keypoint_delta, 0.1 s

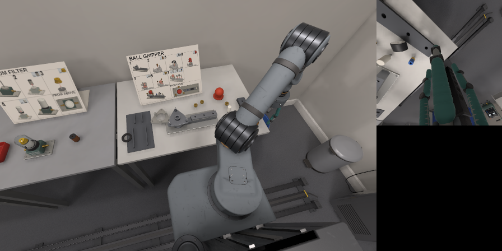R 406 745 508, 0 100 -1, 99 0 12, 75. Camera 843, 0 85 52, 100 0 0

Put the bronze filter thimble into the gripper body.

R500531504537501508468500496
